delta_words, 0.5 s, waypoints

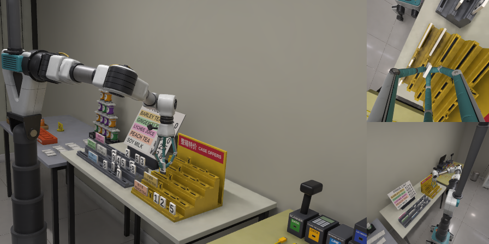R -54 602 1594, -1 100 -1, 78 1 62, 4, tips 0 -12 199, 5 4 198, -4 4 198. Base. Camera 774, 1 24 97, 100 -6 0

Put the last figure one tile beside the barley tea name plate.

R right 24 down 64 near 36 tipaway 0 close 4t500510497i490493496m511492495 B500500500
